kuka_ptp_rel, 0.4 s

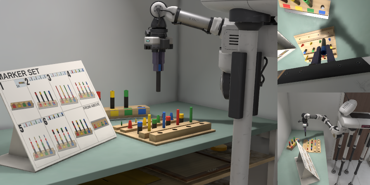R joints 64 107 -71 100 -68 105 -138, 696 -89 222, -2 2 -100, -1 -100 -1, 17. Torso joints 565. Base. Camera -597 1136 429, 74 -65 -17, -66 -76 1

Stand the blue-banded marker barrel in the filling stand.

PTP_REL {A1 -10.26, A2 -1.83, A3 -6.61, A4 -17.85, A5 -6.74, A6 -1.11, A7 -9.81}
GRIP(0.1)
